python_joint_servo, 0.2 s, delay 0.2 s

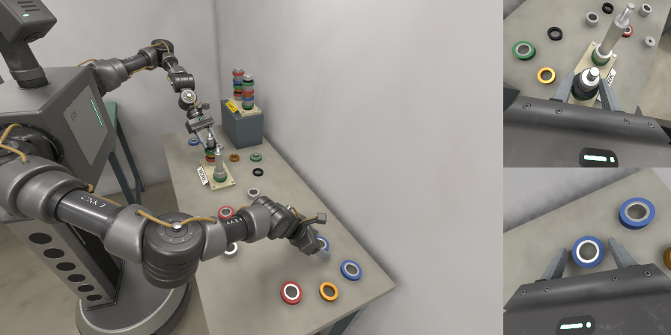R joints 78 38 -97 67 -31 -23 -69, 779 -355 19, 71 -1 -70, -2 -100 0, 75. L joints 101 50 -116 128 -27 -14 -84, 490 143 121, 34 -62 -71, -88 -48 0, 46. Torso joints 697. Base. Camera 457 -729 667, 19 76 -62, 97 -23 1
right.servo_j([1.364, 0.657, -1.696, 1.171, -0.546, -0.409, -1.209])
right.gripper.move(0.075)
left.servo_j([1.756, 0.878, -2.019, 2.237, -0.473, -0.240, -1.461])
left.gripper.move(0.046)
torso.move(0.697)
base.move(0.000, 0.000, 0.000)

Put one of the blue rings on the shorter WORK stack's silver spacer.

right.servo_j([1.361, 0.656, -1.697, 1.170, -0.544, -0.410, -1.209])
right.gripper.move(0.049)
left.servo_j([1.722, 0.878, -2.022, 2.226, -0.454, -0.254, -1.493])
left.gripper.move(0.061)
